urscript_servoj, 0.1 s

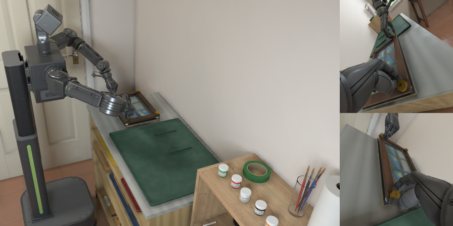R joints 85 58 -116 119 54 -31 28, 438 -147 893, -1 0 -100, 64 77 -1, 16, tips 13 28 104, 20 55 105, 5 58 105, -9 36 47, -18 35 43. L joints 89 57 -119 110 100 -28 -32, 444 158 896, 0 -1 -100, -29 96 -1, 0, tips 5 -44 98, 19 -46 106, 6 -47 106, -8 -36 47, -18 -35 43. Torso joints 768. Base. Camera -143 -1773 2000, 40 75 -52, 90 -44 6
servoj([1.4866, 1.0117, -2.0197, 2.0837, 0.9497, -0.5474, 0.4922]) # right
rq_move(205) # right
set_thumb([0.013, 0.028, 0.104]) # right
set_index([0.020, 0.055, 0.105]) # right
set_middle([0.005, 0.058, 0.105]) # right
set_ring([-0.009, 0.036, 0.047]) # right
set_little([-0.018, 0.035, 0.043]) # right
servoj([1.5577, 0.9940, -2.0727, 1.9281, 1.7404, -0.4894, -0.5650]) # left
rq_move(255) # left
set_thumb([0.005, -0.044, 0.098]) # left
set_index([0.019, -0.046, 0.106]) # left
set_middle([0.006, -0.047, 0.106]) # left
set_ring([-0.008, -0.036, 0.047]) # left
set_little([-0.018, -0.035, 0.043]) # left
set_torso([0.768])
set_base([0.000, 0.000, 0.0000])

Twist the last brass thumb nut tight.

servoj([1.3102, 1.0178, -1.8435, 2.1839, 0.5691, -0.8577, 1.0812]) # right
rq_move(252) # right
set_thumb([0.017, 0.048, 0.095]) # right
set_index([0.017, 0.039, 0.099]) # right
set_middle([0.004, 0.039, 0.097]) # right
set_little([-0.018, 0.035, 0.042]) # right
servoj([1.5587, 0.9980, -2.0776, 1.9255, 1.7420, -0.4912, -0.5690]) # left
set_thumb([0.015, -0.056, 0.093]) # left
set_index([0.016, -0.029, 0.099]) # left
set_middle([0.004, -0.030, 0.097]) # left
set_base([0.000, 0.000, -0.0002])
